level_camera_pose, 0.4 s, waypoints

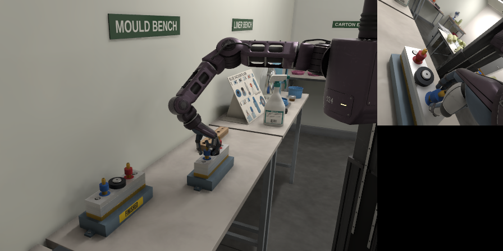R 68 440 1023, 1 100 -4, 99 -1 12, 32, tips 13 17 105, 20 61 105, 5 62 106, -8 34 55, -18 33 50. Base. Camera 559, 0 32 95, 100 0 0
R517610506501600496599499512032t500500500i500500500m500500500r500500500l500500500 B500500500

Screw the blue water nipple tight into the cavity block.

R517610506502600497589500546032i500501500r500500499l500500499
